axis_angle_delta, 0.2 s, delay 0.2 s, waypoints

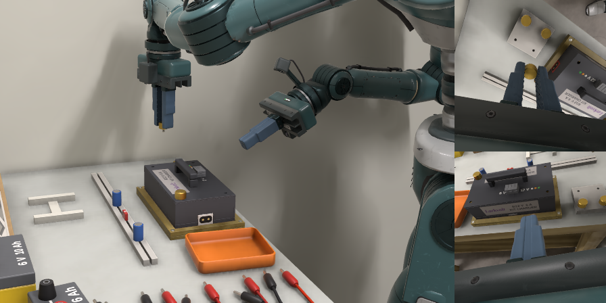R 362 29 99, 56 68 -47, 78 -63 1, 0. L 527 46 122, 0 0 -100, -89 46 0, 16. Base. Camera -40 1138 451, 35 -89 -30, -93 -38 3

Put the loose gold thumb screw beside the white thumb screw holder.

right position: -0.1 0.0 -0.1; rotation: 0.03 0.03 -1.00 0.5; gripper: 0.0
left position: 3.0 -2.0 -3.0; rotation: -0.02 -0.02 -1.00 11.5; gripper: 0.7
base: -0.1 0.0 0.0
